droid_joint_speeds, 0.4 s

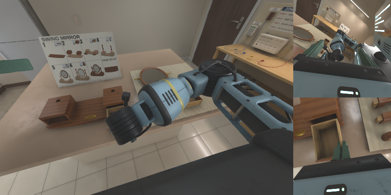R joints 111 13 -97 123 -129 96 108, 425 7 54, 57 3 -82, 4 -100 -1, 4. L joints 67 45 1 134 -63 64 14, 347 152 375, 14 -99 -7, -92 -16 37, 110. Torso joints 437. Base. Camera 175 -20 448, 67 -17 -72, -25 -97 0

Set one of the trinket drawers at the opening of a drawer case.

[0.00, -0.04, -0.01, -0.08, -0.01, 0.02, -0.01, 1.00, 0.00, 0.00, 0.00, 0.00, 0.00, 0.00, 0.00, 0.00, 0.000, 0.000, 0.000, 0.000]
